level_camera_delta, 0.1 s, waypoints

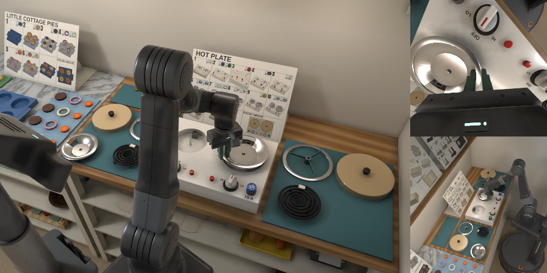R 58 912 821, 0 100 0, -91 0 -40, 13. Base. Camera 1019, -1 71 71, 100 1 0

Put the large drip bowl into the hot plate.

R500519500500500500487 B501499500
